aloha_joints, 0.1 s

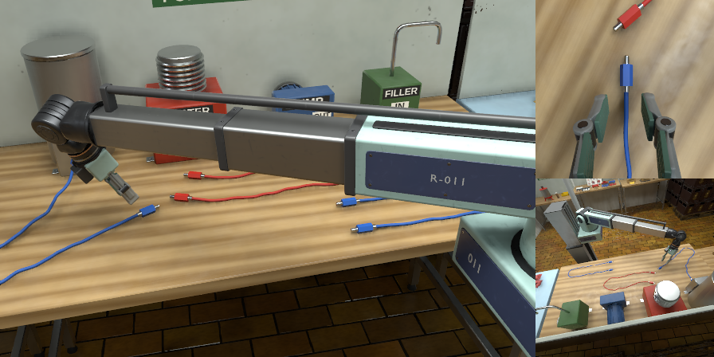R joints 33 87 185 228 -23 -99 117, 692 -525 76, -38 -21 -90, -49 87 0, 36. Torso joints 661. Base. Camera 564 455 684, -16 -83 -53, -98 20 -2
[0.580, 1.513, 0.185, 0.228, -0.399, -1.724, 2.034, 0.38, 0.661, 0.000, 0.000, 0.000]

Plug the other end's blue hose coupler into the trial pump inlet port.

[0.604, 1.481, 0.182, 0.224, -0.394, -1.701, 2.066, 0.38, 0.661, 0.000, 0.000, 0.000]
